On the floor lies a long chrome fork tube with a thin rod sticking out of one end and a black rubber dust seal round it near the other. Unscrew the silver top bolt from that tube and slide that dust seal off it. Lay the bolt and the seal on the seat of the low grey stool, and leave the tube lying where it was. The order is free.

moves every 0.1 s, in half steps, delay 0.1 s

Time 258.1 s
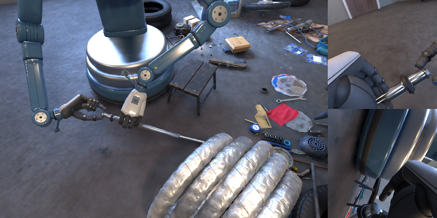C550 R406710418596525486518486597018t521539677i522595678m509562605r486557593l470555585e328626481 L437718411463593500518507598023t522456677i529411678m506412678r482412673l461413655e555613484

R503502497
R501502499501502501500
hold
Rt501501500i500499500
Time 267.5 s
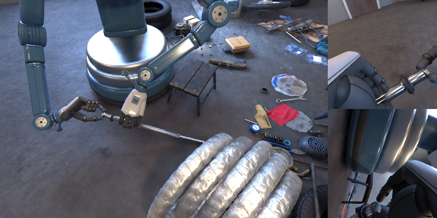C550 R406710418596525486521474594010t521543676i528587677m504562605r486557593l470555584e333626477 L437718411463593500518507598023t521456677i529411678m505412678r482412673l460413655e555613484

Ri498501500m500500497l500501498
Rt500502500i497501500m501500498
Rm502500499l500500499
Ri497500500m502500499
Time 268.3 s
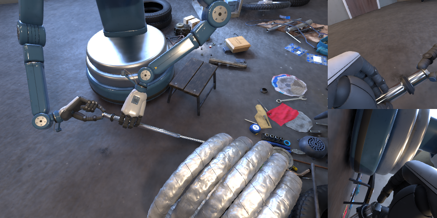C550 R406711418596526486519482597007t521546676i525587677m507562599r486558589l470557580e330626478 L437718411463593500518507598023t521456677i529411678m505412678r482412673l460413655e555613485

R501496504411476518500
R503496506401474521500e421474565
R503498506397472523500t500503500i500498500m501500500
R500498506394472522500i499498500
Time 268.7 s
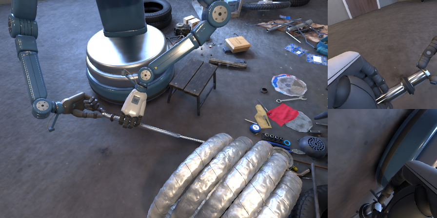C550 R406711418595528485500544590007t522545676i523587677m508561599r486558589l470557580e316622490 L437718411463593500518507598023t521456677i529411678m505412678r482412673l460413655e555613485

R500500506394472522500
R501498504394472522500t499505499i499497499
R501500504394474522500i500496499
R501500501395476521500
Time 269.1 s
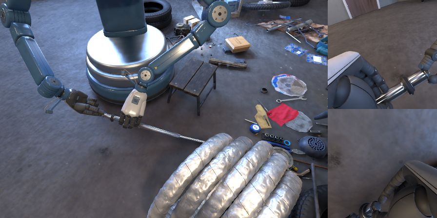C550 R406712419594531484475592530007t523546676i522587677m509561599r486558589l470557580e303616506 L437718411463593500518507598023t521456677i529411678m505412678r482412673l460413655e555613485

R500500500395476521500r499500499
R499500499397478520500m500501500l500500499
R500500500401480519500m500501499r500501498
R500500500407480516500i501496499
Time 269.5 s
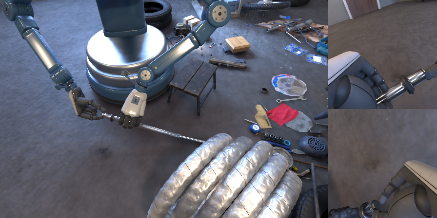C550 R406712419593531481464581454004t522548676i522586677m509561599r486558588l470557580e302615522 L437717411463593500518508598023t521456677i529411678m505412678r482412673l460413655e555613484

R500500497410480516500t500501500i501495499m500500499l501500499
R500500497410482516500i501494499m500500498r500500498l501500498
R500500497413482516500t500502499m500500497r499501497l501501497e565540506
R501500499414480515500t501504499i501493498m500500496r499501496l500501497
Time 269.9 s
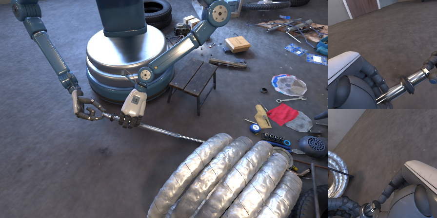C550 R405712418593529478469529409005t521548676i522587678m509562597r486558587l470557579e309619528 L437717411463593500518508598023t521456677i529411678m505412677r482412673l461413655e555613484

R503502497416478514500t500503500i500496499m500500496l500501497
R503502497416478514500t500502500i500497499m500501497r500501498
R503500497418478514500t500501500i500498500m500501500r500501500l501500500
R503500497427480511500t500500499i500499500m500500502r500500502l501499502
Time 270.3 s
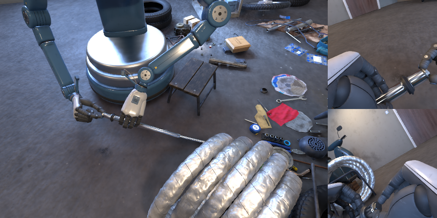C550 R405712418593526476485466407005t521548676i522586678m509563593r486559583l469558575e321627521 L437717411463593500518507598023t521456677i529411678m505412677r482412673l460413655e555613485

R503500497441482509500t500499500m500499504r500499503l501499503
R503500497469488504500i500499499m500499505r500499504l501499503
R502498496490494501500i500499500m500500505r500499504l501499503
Rm500500504r500499504l500499503
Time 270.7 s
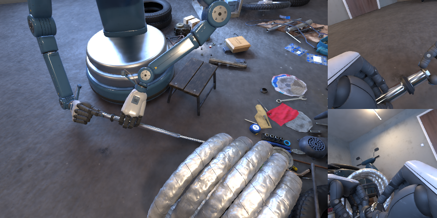C550 R405712417594523476499431428007t521546676i522587678m509562596r486559586l470557578e331631508 L437718411463593500518507598023t521456677i529411678m505412678r482412673l460413655e555613485

Rt500503500i501496499r500499502
Rt500502500i500497499m499500500r500500499l500501500
Rt500501500i500500499m500500499l501500499
Rt500499500i499501500
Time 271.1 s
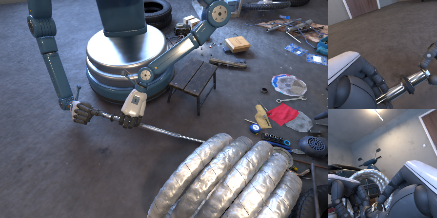C550 R405712418595523477500430428007t521546677i522587678m509562600r486558588l469556580e331631507 L437718411463593500518507598023t521456677i529411678m505412678r482412673l460413655e555613484

Ri500502500
Rt500498500m500500499
Rt500498500i500502500
R501500499t500496499i499505500
Rt500494499i499505500m500500502r500500502l500500502
Rt500494500m499500503r500500503
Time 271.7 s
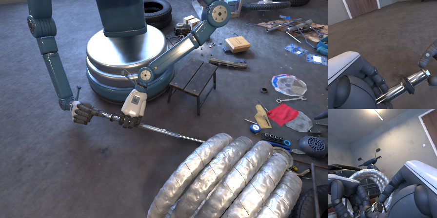C550 R406712417595523477500430428012t521543676i522590678m510562599r486558588l470556580e331631506 L437718411463593500518507598023t521456677i529411678m505412678r482412673l460413655e555613484

Rt501497500i500502500m499499505l500500502
Rt501500501m499500503r500500503l500500503
Rm500500503r500500503
R500498500507502499500
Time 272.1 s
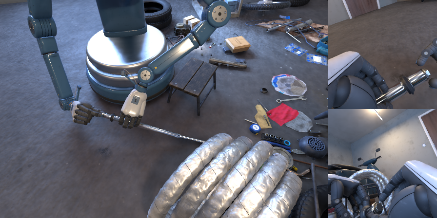C550 R406712417595523477499430428018t521538676i522594678m509561603r486558591l469556582e331631506 L437718411463593500518507598023t521456677i529411678m505412678r482412673l460413655e555613484

R499498501532508493500m500500502r500499502l501500501
R500498503554516489500
R500498506572522484500
R498496504580524485500
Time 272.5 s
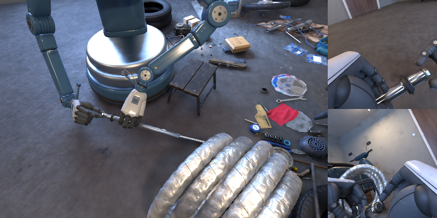C550 R406712417595524477493447415018t522539677i522594678m509561605r486557594l470556584e327630513 L437718411463593500518507598023t521456677i529411678m505412678r482412673l460413655e555613484

R497496505584526484500
R500496506586526485500
R501496507586526485500
R501494504586526485500
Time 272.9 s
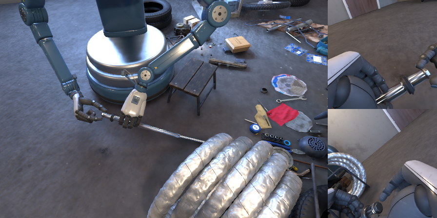C550 R406713417594526477474507404018t522539677i522594678m509561605r486557594l470556584e314622527 L437718411463593500518507598023t521456677i529411678m505412678r482412673l460413655e555613485

R500494506586524485500
R501494504589524485500
R501494501590522484500e464482457
R503494500594524483500e464484427
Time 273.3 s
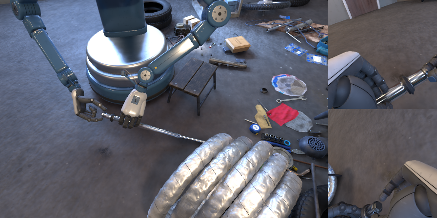C550 R406712418593529476463565434018t522539677i522594678m509561605r486557594l470556585e306617529 L437718411463593500518507598023t521456677i529411678m505412678r482412673l460413655e555613484

R499494499599524481500
R500494500603524480500
R502494496605524479500
R500494494606522478500
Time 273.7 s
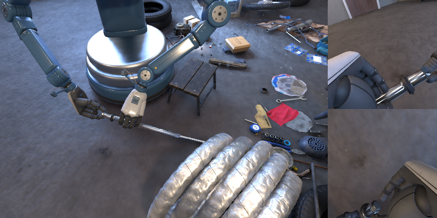C550 R406712419593531478469595503018t522539677i522594678m509561605r486557594l470556585e301615514 L437718411463593500518507598023t521456677i529411678m505412678r482412673l460413655e555613484

R499494493606522478500
R499494490605524476500
R501496489605524476500
R499498490602524476500
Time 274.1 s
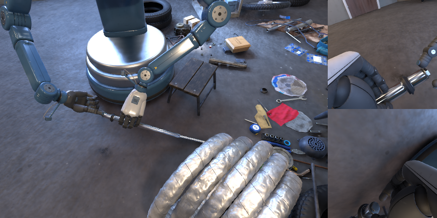C550 R406711419594530483492567574018t522539677i522594678m509561605r486557594l470556585e308619497 L437718411463593500518507598023t521456677i529411678m505412678r482412673l460413655e555613484

R500498492599524479500
R502500493590522481500
R502502493578520482500
R502502496557516486500
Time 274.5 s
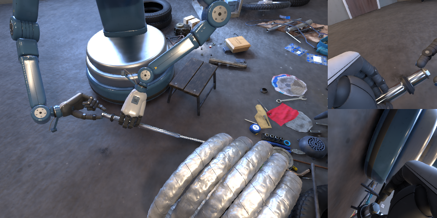C550 R406710418595527486515501599018t522539677i522594678m509561605r486557594l470556585e324624482 L437718411463593500518507598023t521456677i529411678m505412678r482412673l461413655e555613484

R503502497530508495500
hold
hold
hold
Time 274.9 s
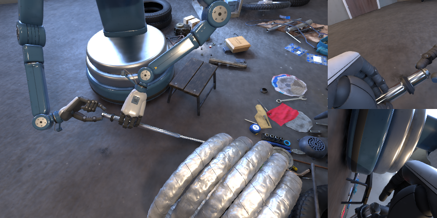C550 R406710418596525486521473594018t522539677i522594678m509561605r486557594l470556585e332626476 L437718411463593500518507598023t521456677i529411678m505412678r482412673l460413655e555613485

hold
Rt500504500i500498500
Rt500506500i500496500
hold
Rt499500500i500496500
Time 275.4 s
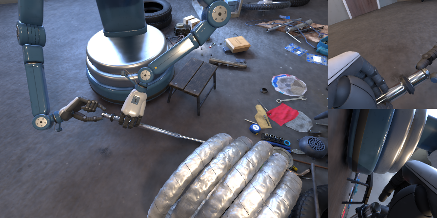C550 R406710418596525486521474594013t522542677i522592678m509561605r486557594l470556585e332626476 L437718411463593500518507598023t521456677i529411678m505412678r482412673l461413655e555613485

Rt499502499i499500500
Rt500508498i500495499m500500499r500501498l500500499
Rm500500497r500501497l500500497
Rm500500496r500500496
Rt500506499i500498499m500500496r500500497l500500497
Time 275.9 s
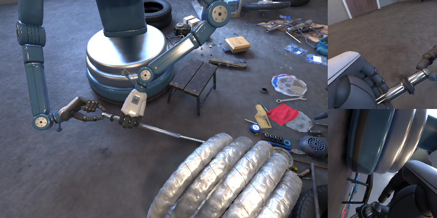C550 R406710417596525486521474594008t521545676i522587677m509561604r486557592l470556583e332626476 L437718411463593500518507598023t521456677i529411678m505412677r482412672l460413655e555613485

Rr500501497
Ri500499500m500500498l501501498
Rt501505499
Ri500499500m500500498
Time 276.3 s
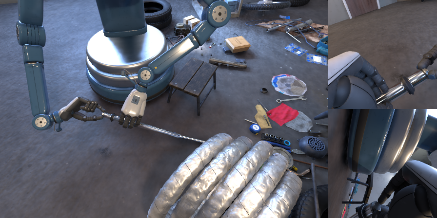C550 R406710417596525486521474594006t521546676i522586677m509562600r486558588l470557580e332626476 L437718411463593500518507598023t521456677i529411678m505412677r482412673l460413655e555613485

Rt501506499i500498500r499500499
R503498503486496502500l500500499
R503498503461490508500m500500498r500500498
R503496506437482513500m500501498r500501498l500500498
R501496507417476518500t500504499m500501496r500501497l500501497
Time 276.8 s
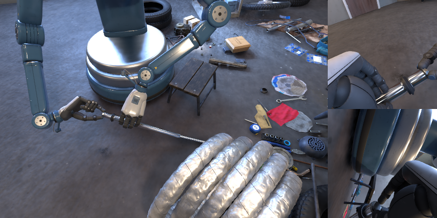C550 R406710417596526486518486597004t522548676i522585677m509562598r486558587l470557579e329625478 L437718411463593500518507598023t521456677i529411678m505412677r482412673l461413655e555613485

R501498507405474520500t499503499i500499500
R501498507400472520500t499502500i500501500m500500499r500500499l501500500e421472565
R500500506397472523500t500501500m500499502r500500502l501499502
R501500504394472522500m500499504r500499503l501499503
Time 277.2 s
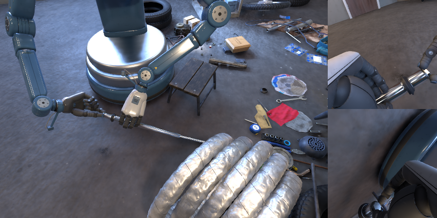C550 R406711418595529485498551586005t522548676i522585677m509563595r486559585l469558576e313621491 L437718411463593500518507598023t521456677i529411678m505412678r482412673l460413655e555613485

R501500504394472522500t500501500i500501500m500499504r500499503l500499503
R501500504394474522500t499501500m499500504r500499503l500500503
R501500504394474522500r500500503
R501500504394476522500m500500503l501500502
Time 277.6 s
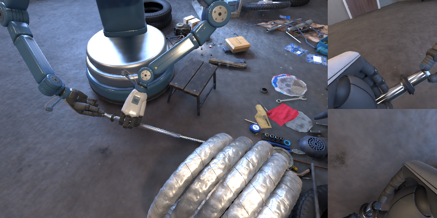C550 R406712418594531483473594523006t522548677i522588678m509562599r486558588l469556580e301615506 L437718411463593500518507598023t521456677i529411678m505412678r482412673l460413655e555613485

R499500501395476521500r500500502
R497502500400478520500m500500502l501499501
R499502499401480519500
R500502500406480517500i500499500r500500501l500500501
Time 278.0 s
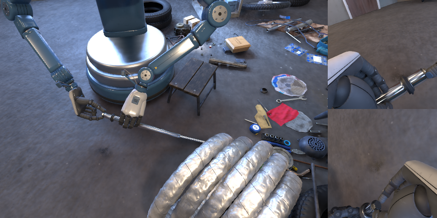C550 R406712418593531480464577447006t521548677i522589678m509562602r486558591l470556582e301615522 L437717411463593500518508598023t521456677i529411678m505412678r482412673l460413655e555613484

R499504501410480516500m500500501
R499504499413482516500
R499504499414482515500
R499504499414480515500
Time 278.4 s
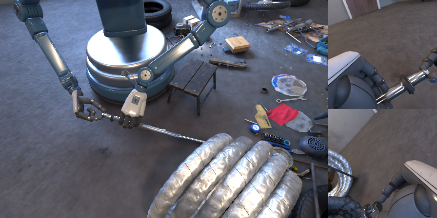C550 R405712418593528477471521407006t521548677i522589678m509561603r486558592l470556583e311620529 L437718411463593500518507598023t521456677i529411678m505412678r482412673l461413655e555613484

R499504496416478514500e569544449
R499504496417478515500t499498500m500500502r500499502l500500501
R500502497423480513500t499497499
R500500497433480512500
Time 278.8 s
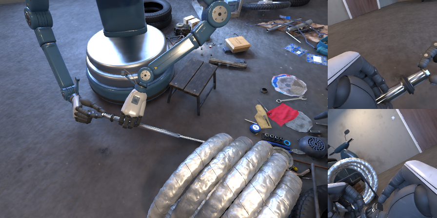C550 R405712418594525476488459410007t522547677i522588678m509561604r486557592l470556583e323628520 L437718411463593500518507598023t521456677i529411678m505412678r482412673l460413655e555613484

R502500496456486507500
R500500494480492502500
hold
hold
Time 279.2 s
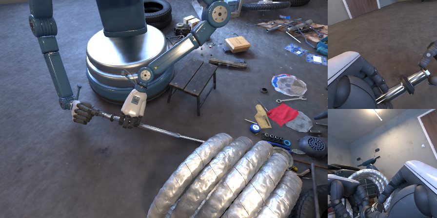C550 R405712418594523476499430429009t521544676i522588678m509561605r486557594l469556584e332632508 L437718411463593500518507598023t521456677i529411678m505412678r482412673l460413655e555613484

R499500499t500501500
hold
Rt500501501
R500498497
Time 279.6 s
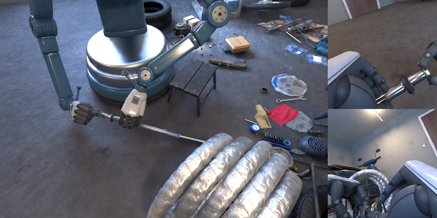C550 R405712417595522477499430428009t521544676i522588678m509561605r486557594l469556584e332632507 L437718411463593500518507598023t521456677i529411678m505412678r482412673l461413655e555613484

Rt499502500
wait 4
Rt500502500
hold
R500498500
hold
Rt500502499
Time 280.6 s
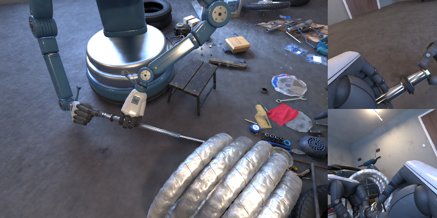C550 R405712417595522477499430428008t521545677i522588678m509561605r486557594l469556584e332632507 L437718411463593500518507598023t521456677i529411678m505412678r482412673l460413655e555613484

hold
hold
Rt499502499
hold
hold
hold
hold
hold
hold
Rt500503500
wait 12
Rt500502499
hold
hold
Rt499502500
hold
hold
hold
hold
hold
Rt500500499i499501500
Rt500495499i499505500
Rt500492499i499507500
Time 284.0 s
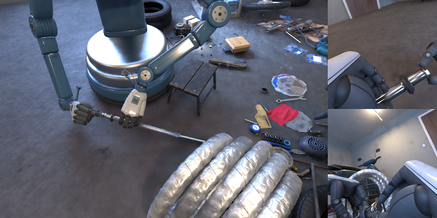C550 R405712417595522477499430428009t521545676i522589678m509561605r486557594l469556584e332632507 L437718411463593500518507598023t521456677i529411678m505412678r482412673l460413655e555613484

Rt500492500
Rt500496500
Rt500499501
hold
Rt500501500
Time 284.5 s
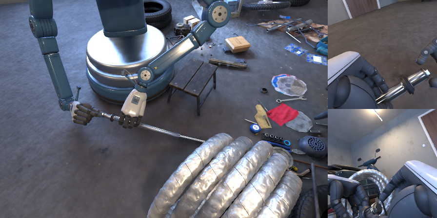C550 R405712417595522477499430428020t521537677i521595678m509562605r486557594l469556584e332632507 L437718411463593500518507598023t521456677i529411678m505412678r482412673l461413655e555613485

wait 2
R500498500503502500500
R501498501526508496500
R503498503550514490500
R501496504570520486500
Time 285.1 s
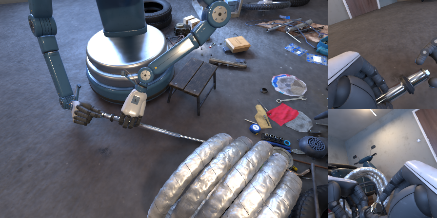C550 R406712417595523477495440420019t521538676i521595678m509562605r486557594l469556584e330632510 L437718411463593500518507598023t521456677i529411678m505412678r482412672l460413655e555613484

R503496503580524485500
R501496504584526484500 Lr500502500
R501496504586526485500
R501496504584526486500
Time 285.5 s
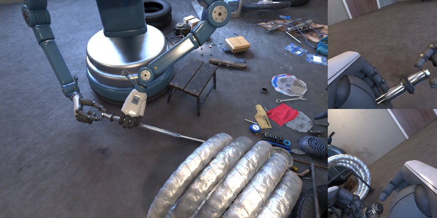C550 R406712417594525477477495403019t521538676i521595678m509562605r486557594l469556584e319626525 L437718411463593500518507598023t521456677i529411678m505412678r482412673l460413655e555613485

R501496504586526485500
R503496503586524485500 Lr500503499
R504494502589524485500
R504496502593524484500e460478450
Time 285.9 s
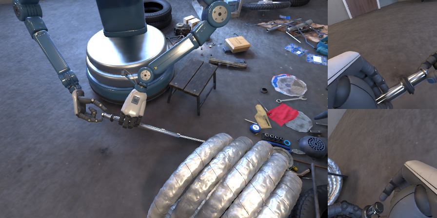C550 R406712417593528476464556425019t521538676i521595678m509562605r486557594l469556584e308619529 L437718411463593500518507598023t521456677i529411678m505412678r482412673l460413655e555613484

R504496502596524481500
R501496499600524480500
R501496499603524480500
R500496497606524480500
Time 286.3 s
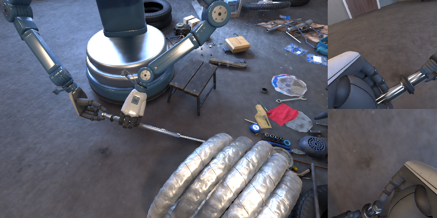C550 R407712418593530478467594490019t521538676i521595678m509562605r486557594l469556584e302615517 L437718411463593500518507598023t521456677i529411678m505412678r482412673l460413655e555613484

R499496496606522478500
R502494493605522476500
R500496492605524476500
R500496492606524478500
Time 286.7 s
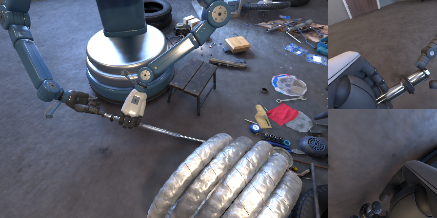C550 R407712418594531482488575565019t521538676i521595678m509562605r486557594l469556584e305617500 L437718411463593500518507598023t521456677i529411678m505412678r482412673l461413655e555613484

R502498493603524477500
R502498493598524477500
R502502493592524480500
R502502493580520482500
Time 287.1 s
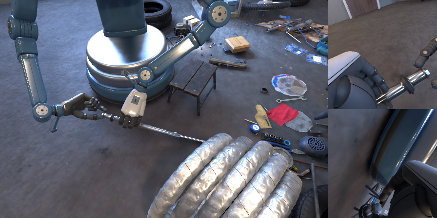C550 R407711418595527485512511599019t521538676i521595678m509562605r486557594l469556584e320623484 L437718411463593500518507598023t521456677i529411678m505412678r482412673l460413655e555613484

R502502496560516486500
R503502497532508493500
hold
hold
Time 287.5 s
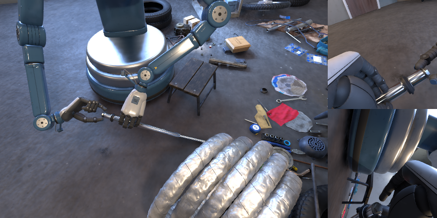C550 R407711417596525486520473594019t521538676i521595678m509562605r486557594l469556584e332626475 L437718411463593500518507598023t521456677i529411678m505412678r482412673l461413655e555613485

hold
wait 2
R500498503
hold
hold
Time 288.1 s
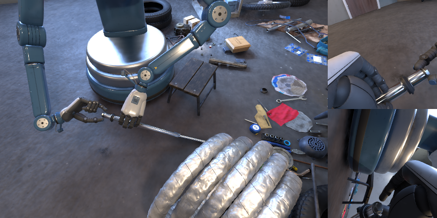C550 R407711417596525486520474594019t521538676i521595678m509562605r486557594l469556584e333626475 L437718411463593500518507598023t521456677i529411678m505412678r482412673l460413655e555613485

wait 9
Rt500501500i500498500
Rt500504500i500495500
hold
Rt500499500i500495500
Rt501500500i500499500
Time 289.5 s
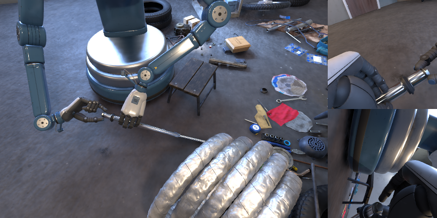C550 R407711417596525486521474594015t521540676i522591678m509561605r486557594l469556584e333626475 L437718411463593500518507598023t521456677i529411678m505412678r482412673l460413655e555613485

Rt501507498i501493498m500500498r500501498l501500499
Rt502519496i503484495m500500496r500500496l501500496
Rt502527492i504476491m500499495r500500496
Rt502526492m500500495r500500496l501501496
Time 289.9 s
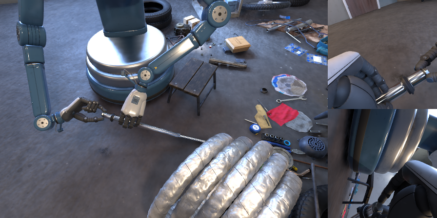C550 R407711417596525486521474594010t522542676i523586677m509562602r486557591l470556582e333626475 L437718411463593500518507598023t521456677i529411678m505412677r482412673l460413655e555613485

Rt502526492i503477492m500500495r500500496l501501496
Rm500500496r500500496
Rm500500496r499501496l500501497
Rm500500496r499501496l500501497
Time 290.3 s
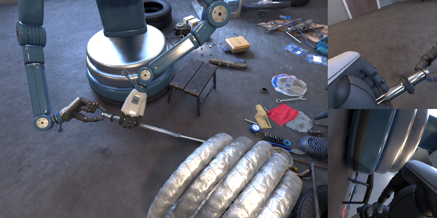C550 R407711417596525486521474594010t522542676i522585677m510562597r487557586l470557577e333626475 L437718411463593500518507598023t521456677i529411678m505412677r482412673l461413655e555613485

Rm500500496r500501496l500501497
R501498501491498502500m500500496r500501497l500501497 Lt502473491i501511497r500504499
R501498501468492507500
R501496501443484511500m500501497r499502498l500501498
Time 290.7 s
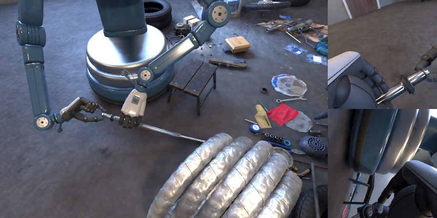C550 R407712418596526486520479596010t521542676i522585677m510562592r486558582l469559573e332626475 L437718411463593500518507598023t521456677i530411678m505412677r481413673l460413655e555613485

R501496501423478515500
R501496504410476519500m499502498r499502499
R501496504401474521500r500502499e417472563
R501496504397472523500
